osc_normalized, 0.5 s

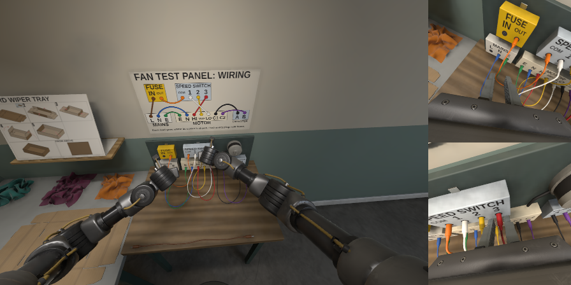R 728 32 1042, 71 5 -71, 8 -100 0, 21. L 592 239 1052, 66 25 -71, 35 -94 0, 21. Base. Head 0 40. Camera 135 0 1642, 77 0 -64, 0 -100 0

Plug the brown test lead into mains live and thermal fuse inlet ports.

[-0.411, -0.033, 0.161, 0.000, 0.000, 0.000, 0.63, 0.000, 0.000, 0.000, 0.000, 0.000, 0.000, 0.62, 0.000, 0.000, 0.000, 0.000, 0.000]
